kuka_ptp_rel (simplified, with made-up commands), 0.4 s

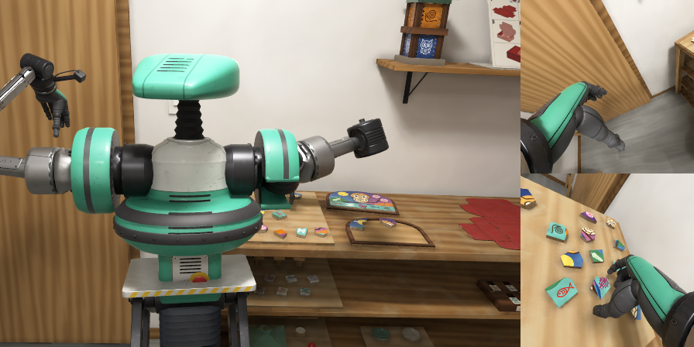R joints -51 113 37 91 134 -36 -52, 538 -337 51, 1 1 -100, 68 74 1, 50, tips 15 2 124, 15 92 126, 7 44 74, -10 40 66, -21 39 60. L joints 88 88 -44 115 87 -88 27, 447 373 329, 1 0 -100, -100 0 -1, 96, tips 15 12 123, 21 -106 124, 4 -106 125, -13 -107 122, -28 -104 102. Torso joints 216. Base. Camera -942 15 681, 93 -17 -33, -16 -99 5

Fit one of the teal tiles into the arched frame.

R: PTP_REL {A1 -3.67, A2 2.16, A3 2.74, A4 -3.15, A5 3.74, A6 -1.90, A7 -5.26}
R: GRIP(53.0)
L: PTP_REL {A1 -0.02, A2 -0.07, A3 -0.03, A4 -0.08, A5 -0.06, A6 0.00, A7 -0.02}
